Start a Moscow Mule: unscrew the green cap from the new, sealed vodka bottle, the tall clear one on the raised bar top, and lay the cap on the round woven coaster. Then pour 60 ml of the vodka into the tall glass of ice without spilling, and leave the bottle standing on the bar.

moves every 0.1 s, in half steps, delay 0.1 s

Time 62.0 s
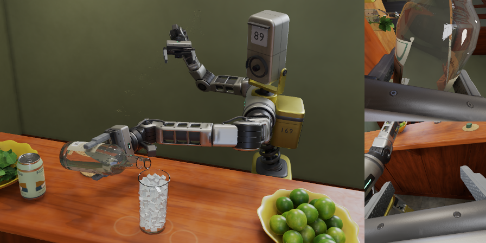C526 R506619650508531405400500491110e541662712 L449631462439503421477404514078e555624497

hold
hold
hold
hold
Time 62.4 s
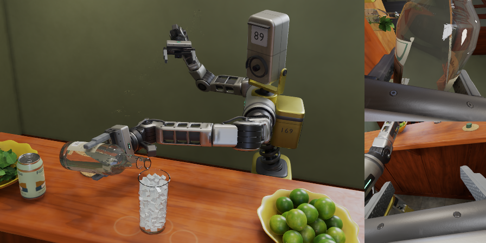C526 R506619650508531405400500491110e541662712 L449631462439503421477404514078e555624497

hold
hold
hold
hold
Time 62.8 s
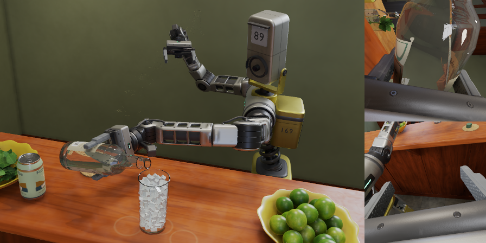C526 R506619650508531405400500491110e541662712 L449631462439503421477404514078e555624497

hold
hold
hold
hold
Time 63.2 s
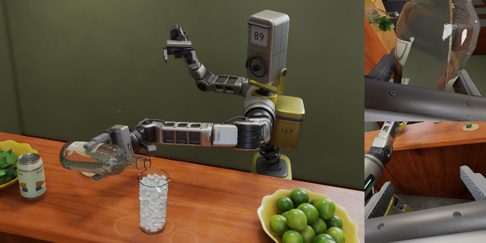C526 R506619650508531405400500491110e541662712 L449631462439503421477404514078e555624497

hold
hold
hold
hold
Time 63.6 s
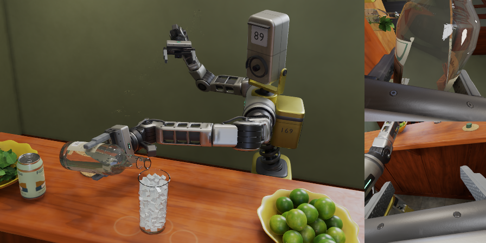C526 R506619650508531405400500491110e541662712 L449631462439503421477404514078e555624497

hold
hold
hold
hold
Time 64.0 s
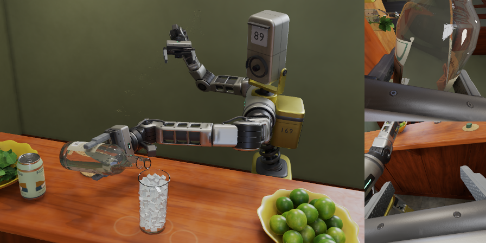C526 R506619650508531405400500491110e541662712 L449631462439503421477404514078e555624497

hold
hold
hold
hold
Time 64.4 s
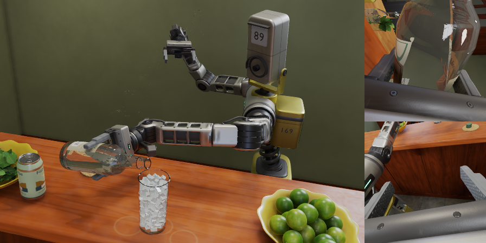C526 R506619650508531405400500491110e541662712 L449631462439503421477404514078e555624497

hold
hold
hold
hold
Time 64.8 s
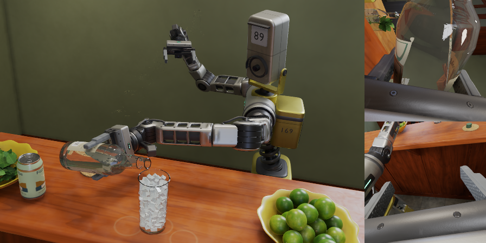C526 R506619650508531405400500491110e541662712 L449631462439503421477404514078e555624497

hold
hold
hold
hold
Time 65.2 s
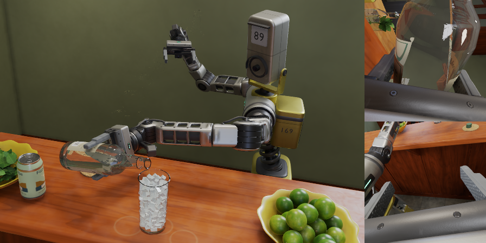C526 R506619650508531405400500491110e541662712 L449631462439503421477404514078e555624497

hold
hold
hold
hold
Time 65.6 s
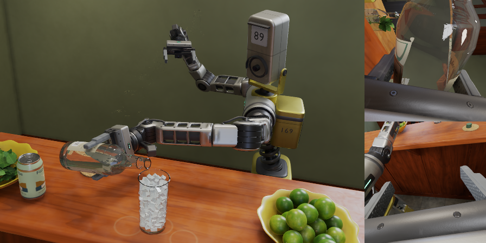C526 R506619650508531405400500491110e541662712 L449631462439503421477404514078e555624497

hold
hold
hold
hold
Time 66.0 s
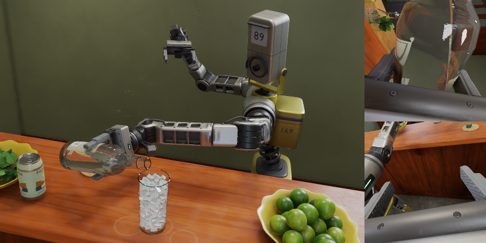C526 R506619650508531405400500491110e541662712 L449631462439503421477404514078e555624497

hold
hold
hold
hold
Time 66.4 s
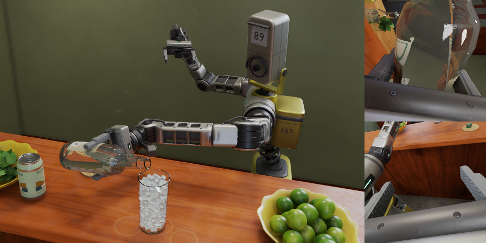C526 R506619650508531405400500491110e541662712 L449631462439503421477404514078e555624497

hold
hold
hold
hold
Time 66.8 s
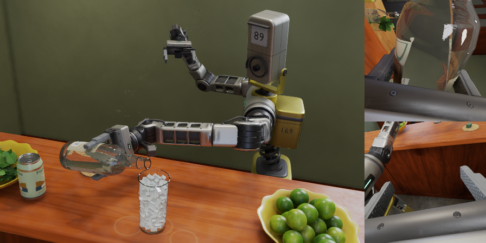C526 R506619650508531405400500491110e541662712 L449631462439503421477404514078e555624497

hold
hold
hold
hold
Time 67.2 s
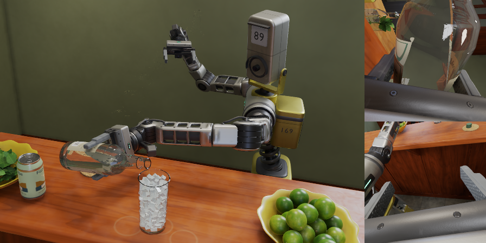C526 R506619650508531405400500491110e541662712 L449631462439503421477404514078e555624497

hold
hold
hold
hold
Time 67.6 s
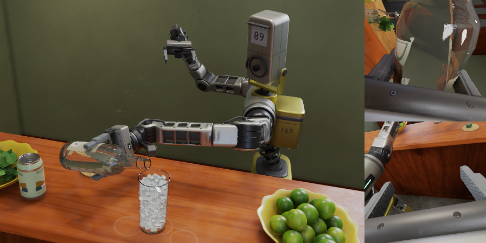C526 R506619650508531405400500491110e541662712 L449631462439503421477404514078e555624497

hold
hold
hold
hold
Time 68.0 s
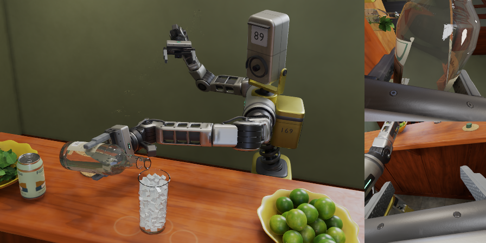C526 R506619650508531405400500491110e541662712 L449631462439503421477404514078e555624497

hold
hold
hold
hold
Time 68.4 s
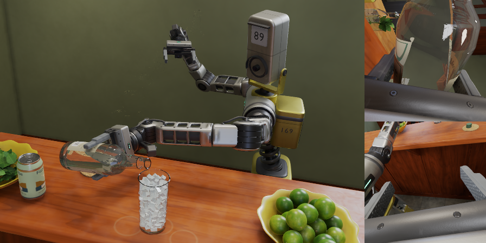C526 R506619650508531405400500491110e541662712 L449631462439503421477404514078e555624497

hold
hold
hold
hold
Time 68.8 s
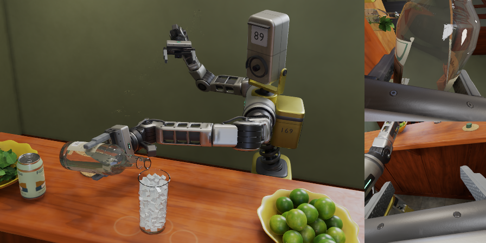C526 R506619650508531405400500491110e541662712 L449631462439503421477404514078e555624497

hold
hold
hold
hold
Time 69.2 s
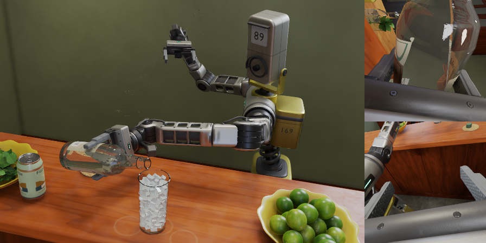C526 R506619650508531405400500491110e541662712 L449631462439503421477404514078e555624497

hold
hold
hold
hold
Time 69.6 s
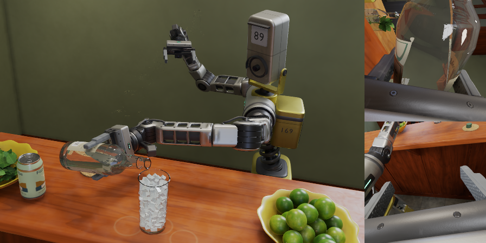C526 R506619650508531405400500491110e541662712 L449631462439503421477404514078e555624497

hold
L502480502504500510500
L502466502510500518500
L502456502513500522500
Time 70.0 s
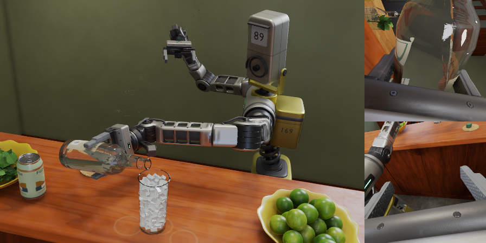C526 R506619650508531405400500491110e541662712 L449630461439502421481403512078e555624497

L500458504513500522500
L500472504508500516500
R502500502 L502486504
hold
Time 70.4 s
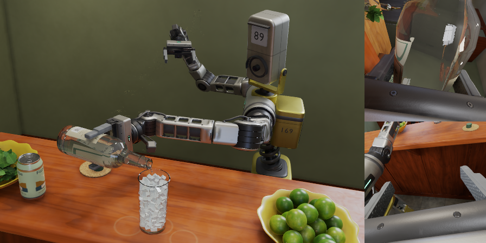C526 R506619650508531405400500491110e541662712 L449624462439501421493400505078e555623497

hold
hold
hold
hold
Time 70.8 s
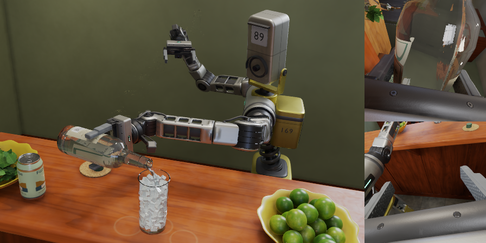C526 R506619650508531405400500491110e541662712 L449624462439501421493400505078e555624497

hold
hold
hold
hold
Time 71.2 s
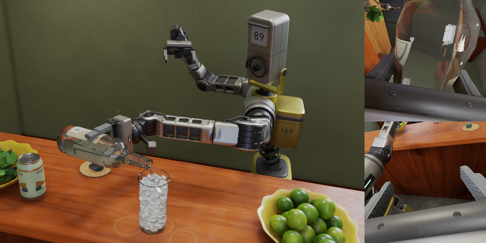C526 R506619650508531405400500491110e541662712 L449624462439501421492400505078e555624497

hold
hold
L502496502500500500500
L502508502496500492500
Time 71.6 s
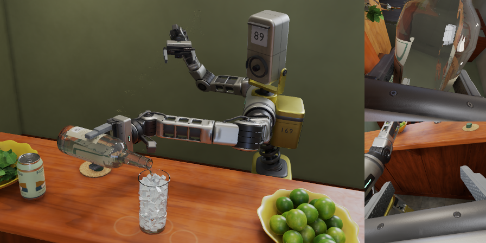C526 R506619650508531405400500491110e541662712 L449624462439501421492400505078e555624497

L504522500490500484500
L504530500487500480500
L506528500488500482500e502494502
L504514500494500490500e502494502
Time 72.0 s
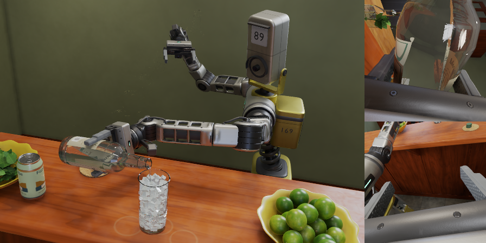C526 R506619650508531405400500491110e541662712 L449630461439503421480403512078e555624496

L504498502498500498500
hold
hold
hold
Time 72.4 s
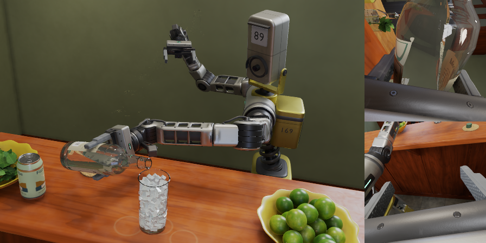C526 R506619650508531405400500491110e541662712 L450631461439503421477404515078e555623497

hold
hold
hold
hold
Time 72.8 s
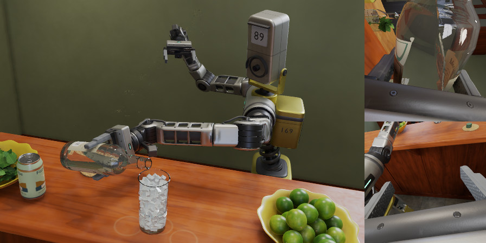C526 R506619650508531405400500491110e541662712 L450631461439503421477404515078e555623497

L498494502498500496500
L496492504494500492500
L496490510490500484500
L496490512485500478500
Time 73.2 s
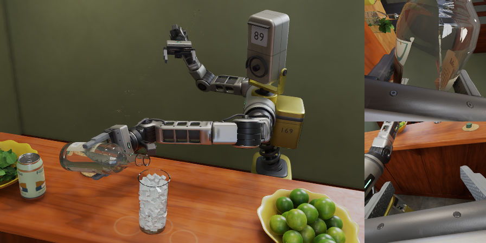C526 R506619650508531405400500491110e541662712 L449631462439503421472406518078e554622498

L502490516483502474500
L510492518481502472500
L519494522481500472500
L523494523481500472500
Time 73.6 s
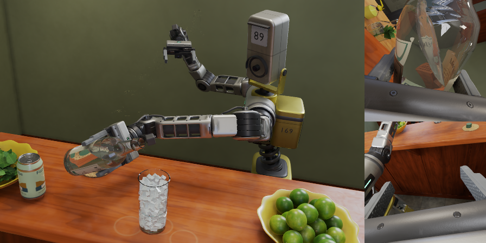C526 R506619650508531405400500491110e541662712 L450631465439505421454417530078e554617500

L527494523481502470500
L529494521479502471500
L529494521479500473500
L527494523481500472500
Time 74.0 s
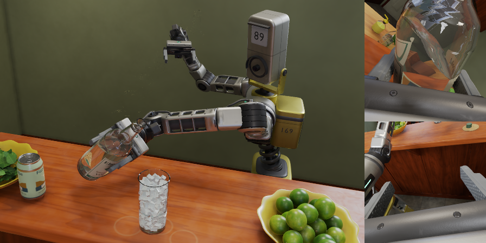C526 R506619650508531405400500491110e541662712 L455631470440507421437435542078e558612502

L527492523481502470500
L529492521479502471500
L529494521479500473500
L527494521479500473500e514476516
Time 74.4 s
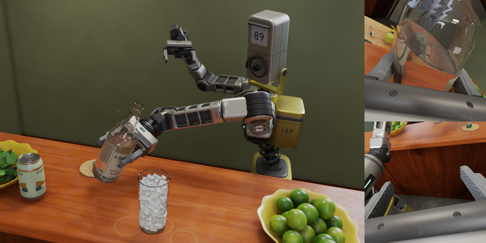C526 R506619650508531405400500491110e541662712 L461630474440508420425458552078e561605506

L527492521481502470500e518488506
L527492521481502470500e520496497
L527496519481500472500e516500496
L523502519481500476500e512496502
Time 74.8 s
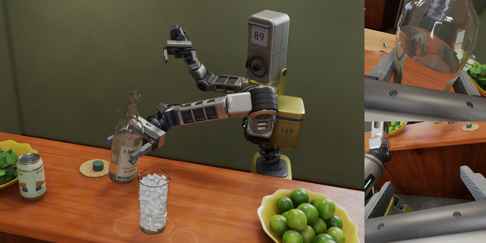C526 R506619650508531405400500491110e541662712 L466630478442510419419484557078e565602507

L516512516488502482500e506504496
L512520512492502488500e502516484
L508526506496500494500e496520484
L504528502e492516490
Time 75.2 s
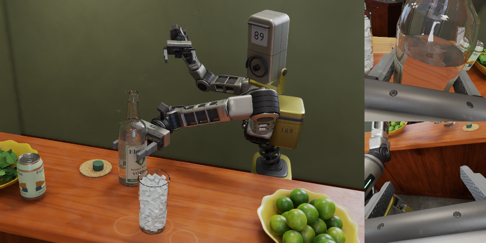C526 R506619650508531405400500491110e541662712 L470634481442510419419499558078e566603506

L500518502
L500506502500500500500
L502500502
hold
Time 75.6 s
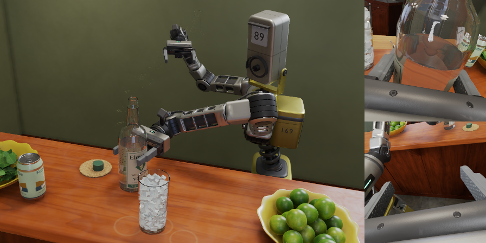C526 R506619650508531405400500491110e541662712 L470638481443509419418499558078e565606504

hold
hold
hold
hold
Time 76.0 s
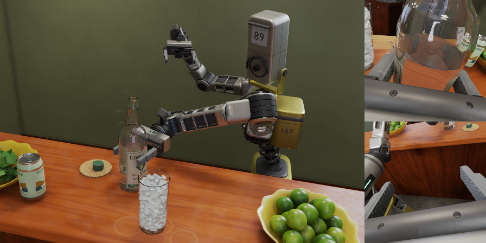C526 R506619650508531405400500491110e541662712 L470638481443509419418499558078e565606504

hold
hold
hold
hold
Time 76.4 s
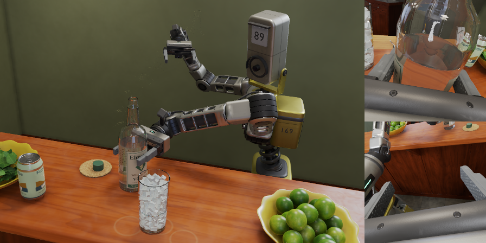C526 R506619650508531405400500491110e541662712 L470638481443509419418499558078e565606504

hold
hold
hold
hold
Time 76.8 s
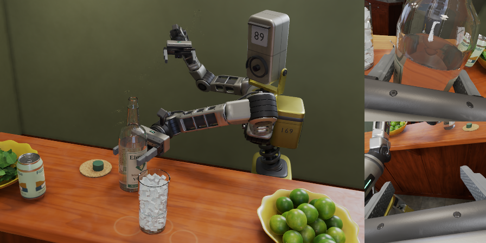C526 R506619650508531405400500491110e541662712 L470638481443509419418499558078e565606504

hold
hold
hold
hold
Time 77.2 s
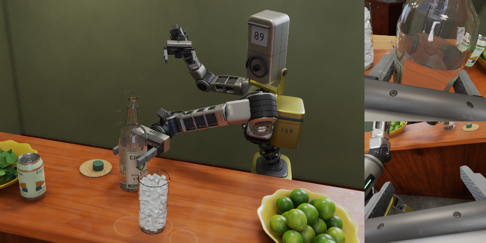C526 R506619650508531405400500491110e541662712 L470638481443509419418499558078e565606504

hold
hold
hold
hold
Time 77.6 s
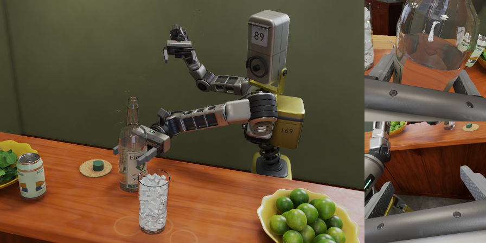C526 R506619650508531405400500491110e541662712 L470638481443509419418499558078e565606504

hold
hold
hold
hold
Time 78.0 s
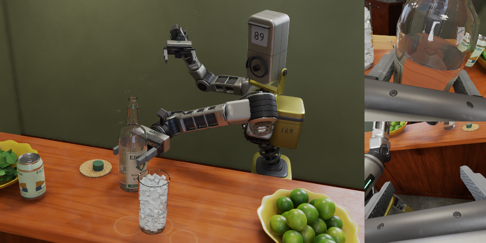C526 R506619650508531405400500491110e541662712 L470638481443509419418499558078e565606504

hold
hold
hold
hold
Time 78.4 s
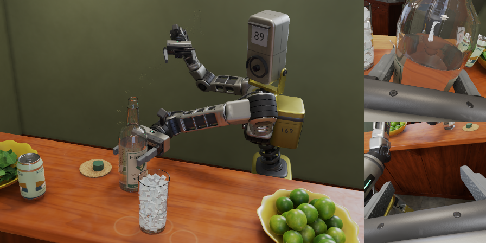C526 R506619650508531405400500491110e541662712 L470638481443509419418499558078e565606504

hold
hold
hold
hold
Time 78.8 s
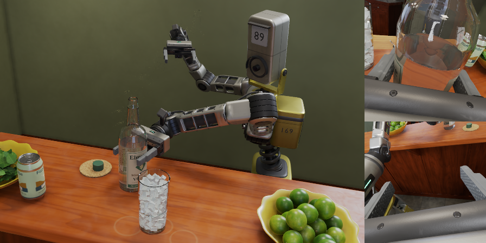C526 R506619650508531405400500491110e541662712 L470638481443509419418499558078e565606504

hold
hold
hold
hold
